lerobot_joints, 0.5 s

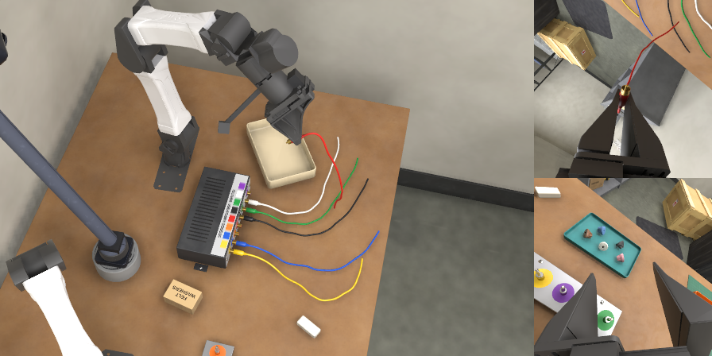R joints -49 -56 167 26 40 102, 286 -317 117, 87 17 -47, 44 -70 56, 75. L joints 18 -14 84 63 91 33, 358 180 310, 71 -22 -67, -10 91 -40, 10. Camera 452 -704 1520, -9 54 -84, 98 18 1
{"right_j1.pos": -48.6, "right_j2.pos": -55.9, "right_j3.pos": 167.0, "right_j4.pos": 25.5, "right_j5.pos": 40.3, "right_j6.pos": 102.0, "right_grip.pos": 100, "left_j1.pos": 18.1, "left_j2.pos": -14.1, "left_j3.pos": 83.9, "left_j4.pos": 62.6, "left_j5.pos": 90.8, "left_j6.pos": 33.2, "left_grip.pos": 13}

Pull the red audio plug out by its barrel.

{"right_j1.pos": -48.6, "right_j2.pos": -55.9, "right_j3.pos": 167.0, "right_j4.pos": 25.5, "right_j5.pos": 40.3, "right_j6.pos": 102.0, "right_grip.pos": 100, "left_j1.pos": 3.0, "left_j2.pos": -24.4, "left_j3.pos": 80.7, "left_j4.pos": 71.2, "left_j5.pos": 89.6, "left_j6.pos": 25.0, "left_grip.pos": 0}
